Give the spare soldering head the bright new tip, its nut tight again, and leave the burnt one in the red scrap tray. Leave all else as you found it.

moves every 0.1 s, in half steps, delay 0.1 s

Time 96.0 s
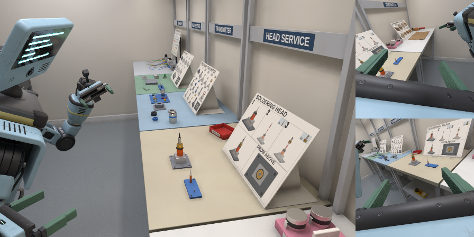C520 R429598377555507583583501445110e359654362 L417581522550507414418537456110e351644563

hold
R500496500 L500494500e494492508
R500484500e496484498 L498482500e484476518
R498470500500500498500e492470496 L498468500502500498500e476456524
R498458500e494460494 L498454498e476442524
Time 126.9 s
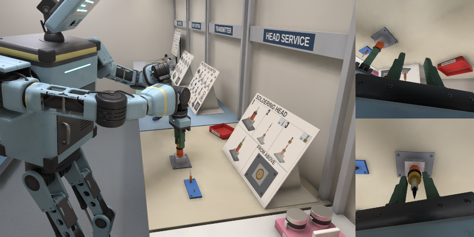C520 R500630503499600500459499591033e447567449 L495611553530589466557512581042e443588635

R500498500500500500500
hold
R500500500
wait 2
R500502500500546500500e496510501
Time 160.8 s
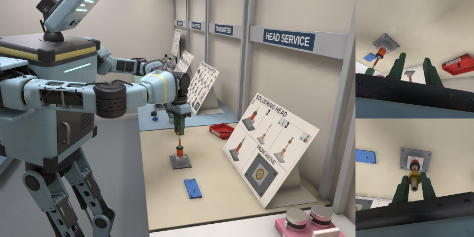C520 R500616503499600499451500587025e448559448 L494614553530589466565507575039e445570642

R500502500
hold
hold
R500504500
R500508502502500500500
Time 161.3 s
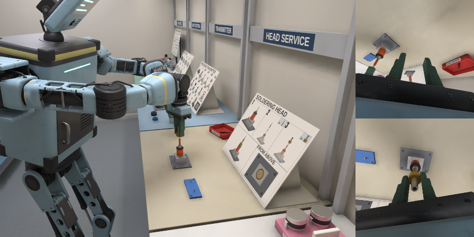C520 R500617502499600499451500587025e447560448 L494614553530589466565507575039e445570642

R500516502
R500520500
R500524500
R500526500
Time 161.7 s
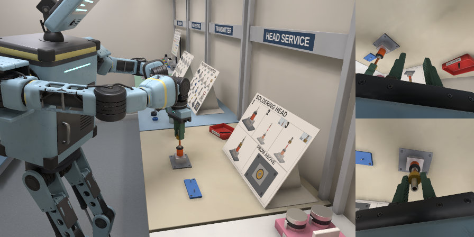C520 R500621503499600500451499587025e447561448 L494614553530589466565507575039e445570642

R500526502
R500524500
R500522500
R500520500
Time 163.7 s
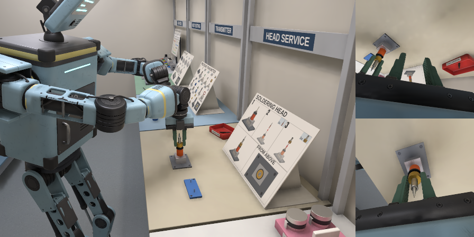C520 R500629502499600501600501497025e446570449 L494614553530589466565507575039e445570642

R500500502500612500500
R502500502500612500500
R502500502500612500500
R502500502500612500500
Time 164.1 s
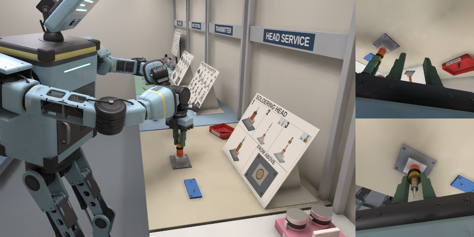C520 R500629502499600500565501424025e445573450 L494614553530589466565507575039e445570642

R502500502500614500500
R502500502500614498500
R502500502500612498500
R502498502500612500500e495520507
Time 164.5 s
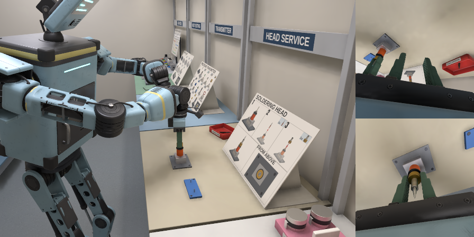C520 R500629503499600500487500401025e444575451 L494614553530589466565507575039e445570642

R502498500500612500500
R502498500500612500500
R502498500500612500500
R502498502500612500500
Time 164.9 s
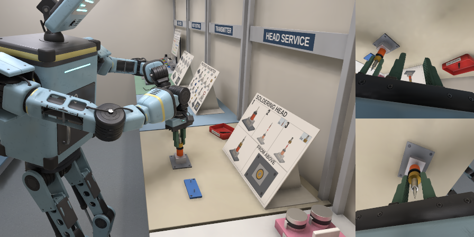C520 R500630503499600501418499442025e443579452 L494614553530589466565507575039e445570642

R502498502500612500500
R502498502500604500510
R502498500500566500508
R500500500500526502500
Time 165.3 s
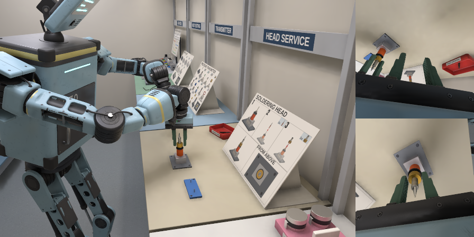C520 R500629503500600501401499516035e442582454 L494614553530589466565507575039e445570642

L500500500
R500500500
hold
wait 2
R500500500500454500500
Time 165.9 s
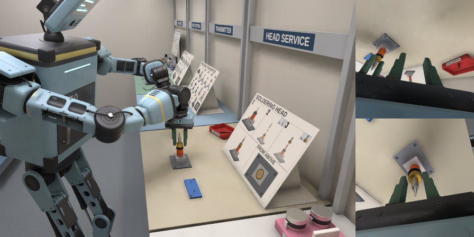C520 R500629503499600501402498521033e442582454 L494614553530589466565507575039e445570642

R500502500500408500500
R500502498500390498500
R500500498500390498500
R498500500500390500500
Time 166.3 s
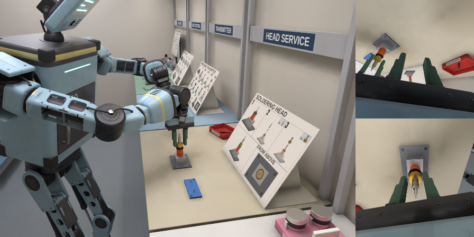C520 R500630503499600500409499458033e443580453 L494614553530589466565507575039e445570642

R500500502500390500500e502490498
R500500500500390500500
R500502500500390500500
R500502498500390500500
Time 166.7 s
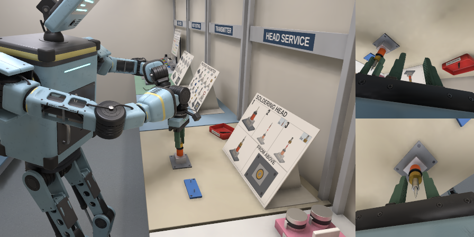C520 R500630503499600500468500405033e444577452 L494614553530589466565507575039e445570642

R500500498500390500500
R498500500500390500500
R498500500500390500500
R500500500500390500500
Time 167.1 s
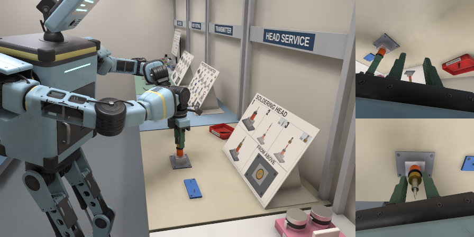C520 R500630503499600500548500412033e445574450 L494614553530589466565507575039e445570642

R500500500502390500500
R500500500502390502500
R500502500500390502500e502496500
R500500502500390500500
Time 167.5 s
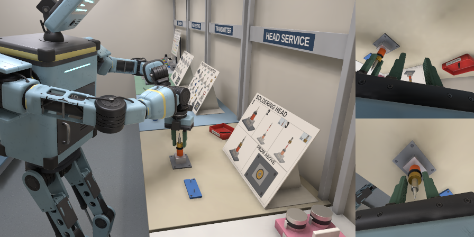C520 R500630502499600500597501475033e446571450 L494614553530589466565507575039e445570642

R500500500500390500500
R500498498500390500500
R498502500500390502500
R500502500500390500500
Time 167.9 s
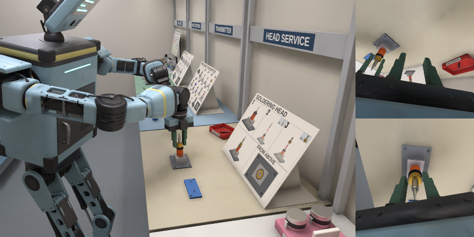C520 R500630503499600500585501553033e446570449 L494614553530589466565507575039e445570642

R500500500502390500500
R500500498500390502500
R500502500500390502500
R500500502500390500500
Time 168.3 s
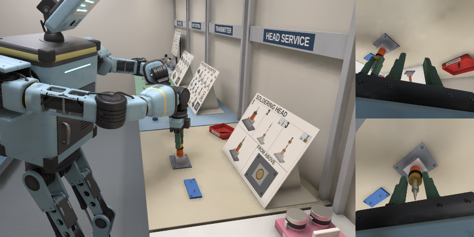C520 R500630502499600500519501598033e447568449 L494614553530589466565507575039e445570642

R500500500500396500500
R500500498500434500500
hold
hold
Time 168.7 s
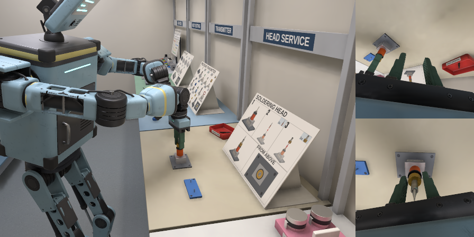C520 R500630502500600500460500592033e447566449 L494614553530589466565507575039e445570642

R500500500500500500481
hold
hold
hold
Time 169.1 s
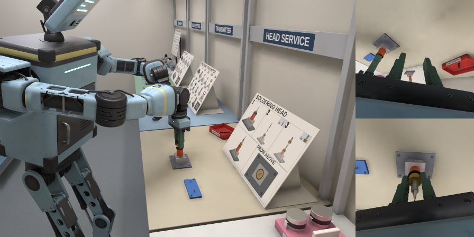C520 R500630502500600500460500592025e447566449 L494614553530589466565507575039e445570642

R500500500500508500500
R500500500500546500500
R500500500500588500500e495512503
R500500500500608500500
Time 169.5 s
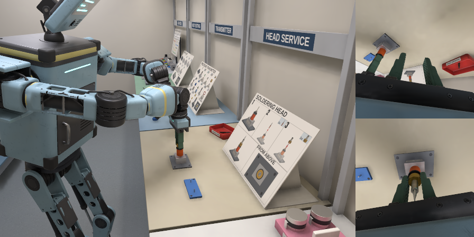C520 R500630503499600500482500598025e447566449 L494614553530589466565507575039e445570642

R500500500500612500500
R500500500500612500500
R500500500500612498500
R500500498498612498500
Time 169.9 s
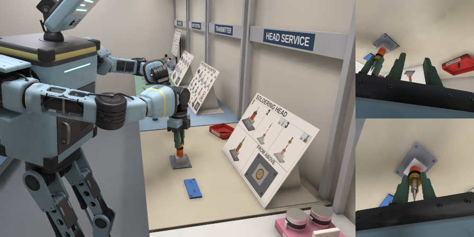C520 R500630503499600500560501580025e446569449 L494614553530589466565507575039e445570642

R500500498500612500500
R498500498500614500500
R498498498500614500500
R498498498498612500500e498516502
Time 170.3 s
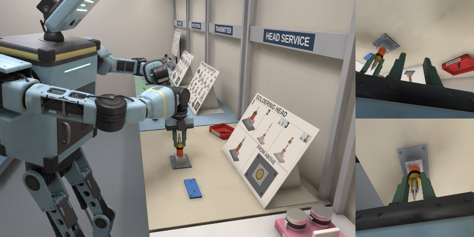C520 R500630503499600500600501509025e446570450 L494614553530589466565507575039e445570642

R498498498498612500500
R498498498500612500500
R498498498500612500500
R496498497500612500500
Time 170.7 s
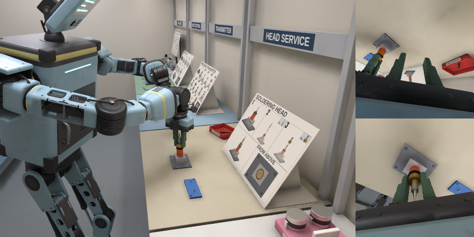C520 R500630503499600500573501432025e445573450 L494614553530589466565507575039e445570642

R496498499498612500500
R496498499498612500500
R496498499500612500500
R496498499500612500500
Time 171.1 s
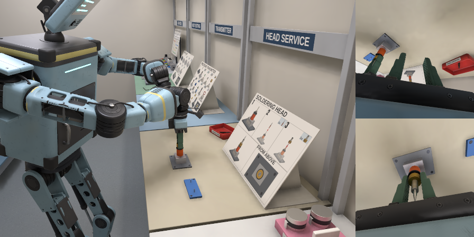C520 R500631502499600500499500400025e445575451 L494614553530589466565507575039e445570642

R498498500498612500500e493518509
R498498502500612500500
R498498502500612500500
R498496502500612500500
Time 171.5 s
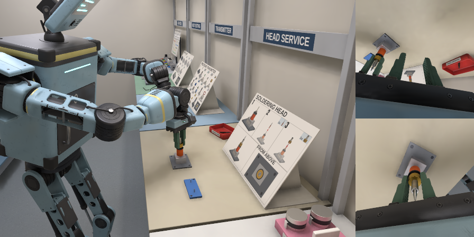C520 R500631502499600500425499434025e443579452 L494614553530589466565507575039e445570642

R498496502500612500500
R500496502500612500500
R500496502500606500510
R500496502500566500508
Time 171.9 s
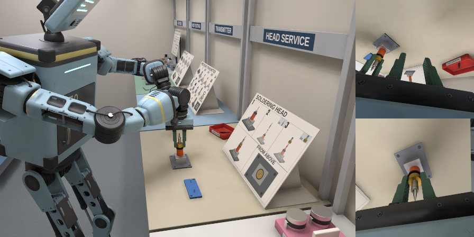C520 R500631502499600500401499510025e442582453 L494614553530589466565507575039e445570642

R500496502500524500500
hold
hold
hold
R500500500498454500500
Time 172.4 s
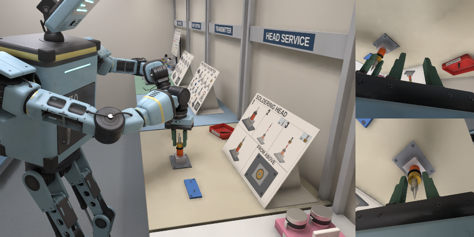C520 R500630503499600500405499530033e442583454 L494614553530589466565507575039e445570642

R500502500498408500500
R500502500500388500500
R500500498500388500500e503490492
R500498500500388502500
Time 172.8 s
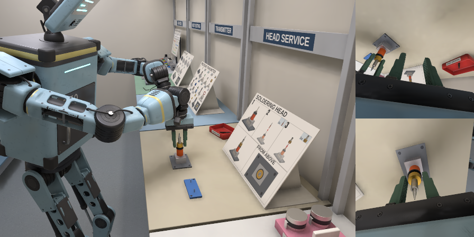C520 R500631503499600499403499476033e443580453 L494614553530589466565507575039e445570642

R498500502500388502500
R500502500500388500500
R500500498500388500500
R500500500500388502500
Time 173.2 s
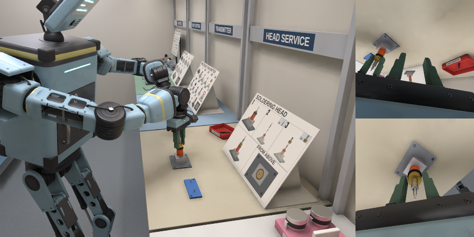C520 R500630503499600499452499412033e444577452 L494614553530589466565507575039e445570642

R500500500500388502500
R500500500502388502500
R500500500502388500500
R500500500500388500500
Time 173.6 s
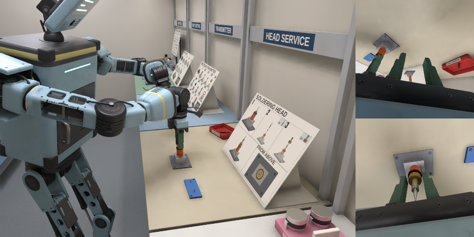C520 R500630503499600499533500406033e445574451 L494614553530589466565507575039e445570642

R498500500500388500500
R500498500500388502500e502494498
R500500500500388502500
R500500500500388502500
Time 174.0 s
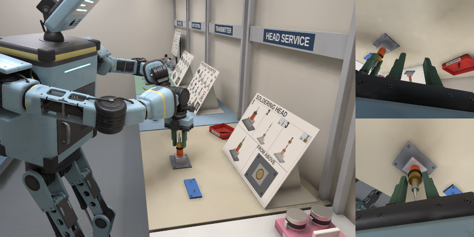C520 R500630502499600499592500461033e445572450 L494614553530589466565507575039e445570642

R500498500500388500500
R500500500500388500500
R500502500500388502500
R500502500500388502500
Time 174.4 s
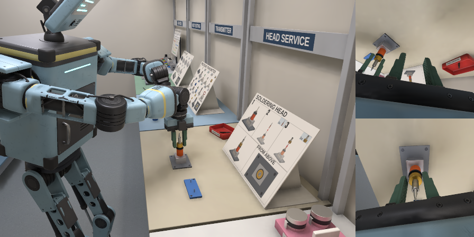C520 R500630503500600499591501542033e446570449 L494614553530589466565507575039e445570642

R500500500500386502500
R500498498500388502500
R500500500500388502500
R500502500500388502500
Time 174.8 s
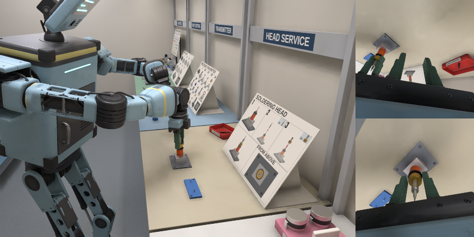C520 R500630502499600499530501595033e447567449 L494614553530589466565507575039e445570642

R500500500500396502500
R500498500500434502500
R500500500500476500500
R500500500500496500500
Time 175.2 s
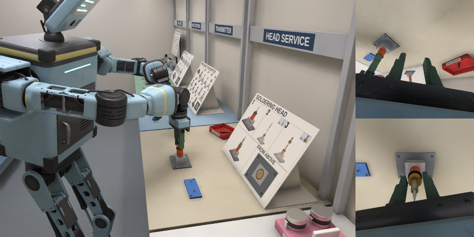C520 R500630502499600499462501592033e447566449 L494614553530589466565507575039e445570642

R500500500500500500481
hold
hold
hold
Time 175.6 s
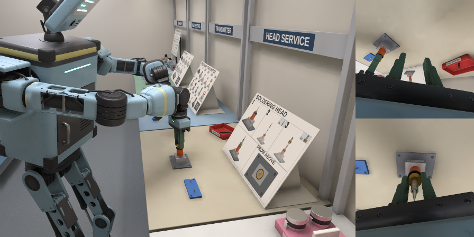C520 R500630502499600499460501592026e447566449 L494614553530589466565507575039e445570642

R500500500500508500500
R500500500500546500500e496510499
R500500500500588498500
R500500500500608498500
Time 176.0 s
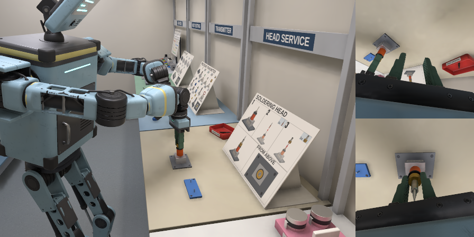C520 R500630502499600499473501596025e447567449 L494614553530589466565507575039e445570642

R500500500500612498500
R500500500500612498500
R500500498500612498500
R500500498500612498500
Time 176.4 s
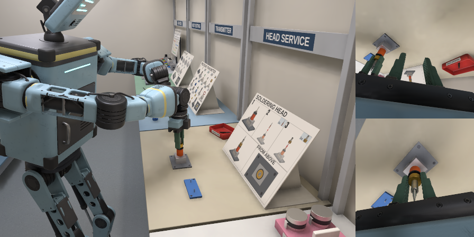C520 R500630503499600499552501586025e446568449 L494614553530589466565507575039e445570642

R500500498498614498500
R500500498498614498500
R498500498500612498500
R498500498500612498500e496516499
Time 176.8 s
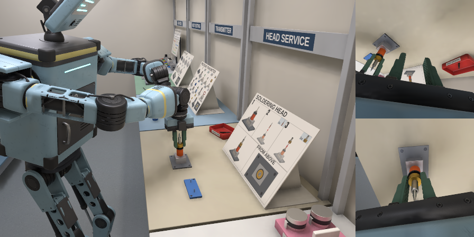C520 R500631503499600499598501519025e446570450 L494614553530589466565507575039e445570642

R498500498500612498500
R498500498500612498500
R498498498500612498500
R496498497498612500500
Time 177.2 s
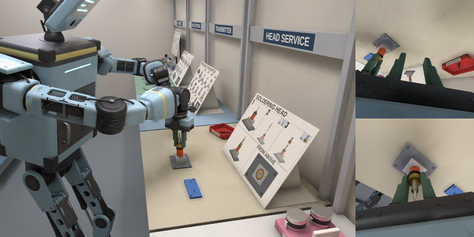C520 R500631503499600500580500440025e445573450 L494614553530589466565507575039e445570642

R496498497498612500500
R498498500500612500500
R498498500500612500500e493518505
R498498500500612498500
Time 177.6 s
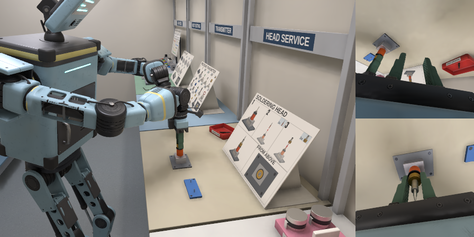C520 R500631502499600499510500400025e445575451 L494614553530589466565507575039e445570642

R498498500500614498500
R498498500500612498500
R498498500500612500500
R498498502500612500500
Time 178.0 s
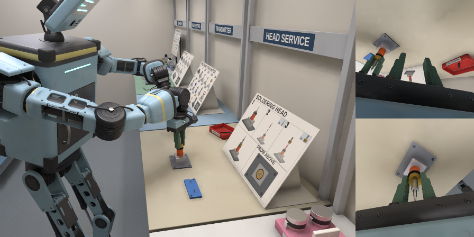C520 R500631502499600499433499426025e444578452 L494614553530589466565507575039e445570642

R500498502500612498500
R500498502500612498500
R500496502500606498510
R500496502500566498508
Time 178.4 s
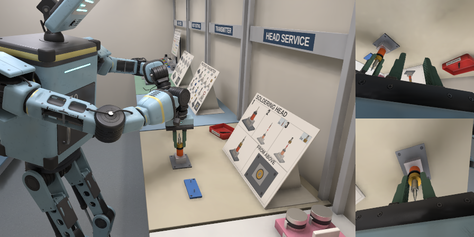C520 R500631502499600499400499500025e443581454 L494614553530589466565507575039e445570642

R500498500500524498500
hold
hold
hold
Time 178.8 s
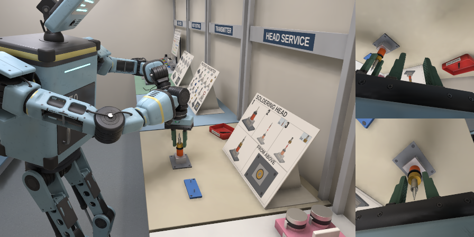C520 R500631502500600499405500530033e442582454 L494614553530589466565507575039e445570642

hold
R500500500500454502500e500498502
R500500500500406502500
R500500502500388502500
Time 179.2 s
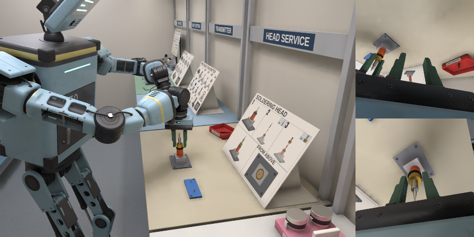C520 R500631502499600499400499507033e442582454 L494614553530589466565507575039e445570642

R500502500500388500500
R500500500500388500500
R500500500500388502500
R500498500500388502500
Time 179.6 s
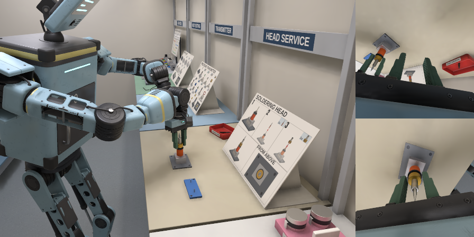C520 R500631503499600499428499431033e443579452 L494614553530589466565507575039e445570642

R500500500500388502500
R498500500500388500500
R500500498502388502500
R500500498502388502500
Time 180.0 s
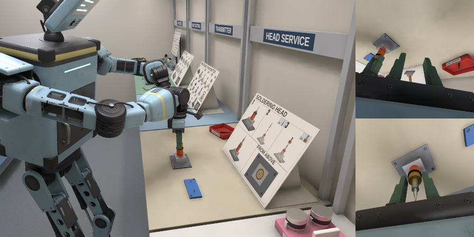C520 R500631503499600499503499400033e444575451 L494614553530589466565507575039e445570642

R500500500500388502500
R500500502500388500500e500494498
R500500502500388500500
R498500500500388502500
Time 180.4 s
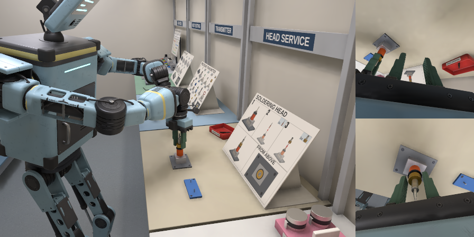C520 R500631503499600499576500435033e445573450 L494614553530589466565507575039e445570642

R500500498500388502500
R502500500502388502500
R500500500502388502500
R500500500500388502500
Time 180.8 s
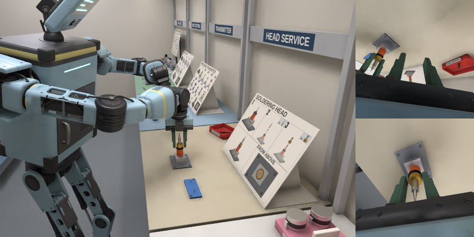C520 R500631502499600499599501512033e446571450 L494614553530589466565507575039e445570642

R500500500500388500500
R500500502500388502500
R498500498500388502500
R500500500502388502500
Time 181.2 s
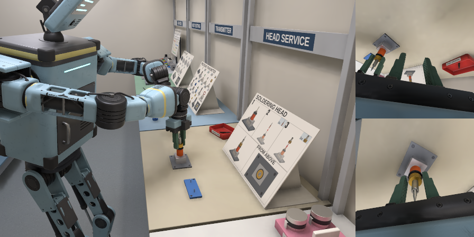C520 R500631503499600499558501582033e446568450 L494614553530589466565507575039e445570642

R500500500502388502500
R500500500500388502500
R500500500500396500500
R500500500500434500500
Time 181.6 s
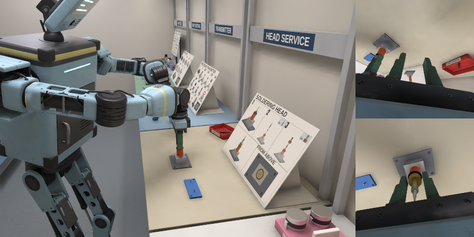C520 R500631503499600499479500598033e447566449 L494614553530589466565507575039e445570642

R500500500500476500500
R500500500
R500500500500500500481
hold
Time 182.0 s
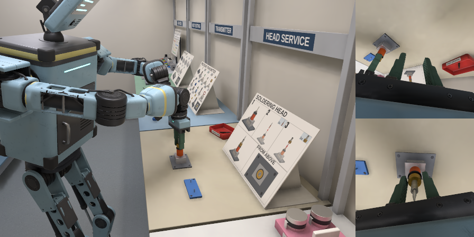C520 R500631502499600499460500592033e447566449 L494614553530589466565507575039e445570642

hold
hold
R500500500500508500500e500508502
R500500500500546500500
